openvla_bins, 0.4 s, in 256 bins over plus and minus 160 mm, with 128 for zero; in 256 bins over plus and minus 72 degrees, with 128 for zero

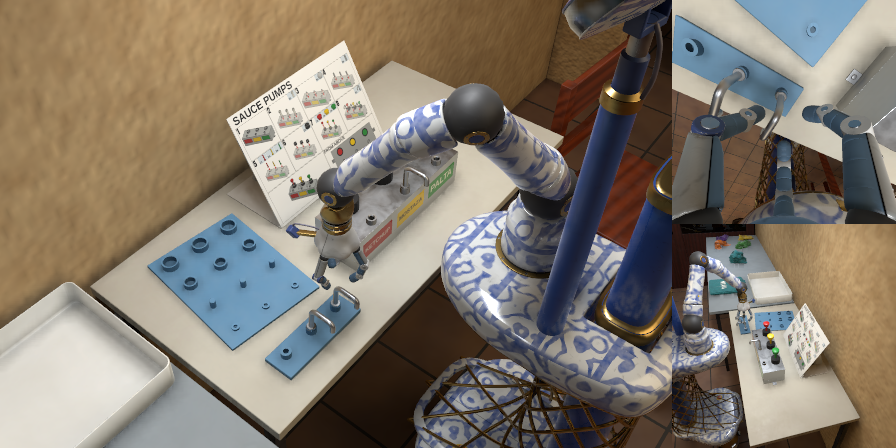R 2 106 1607, 1 69 72, 65 -55 52, 50, tips 0 -33 146, 28 16 146, -29 17 146. Base. Camera 2153, -1 -69 -72

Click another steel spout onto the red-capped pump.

128 137 137 127 129 127 73 128 132 128 125 126 128 132 126 128 128 128 128
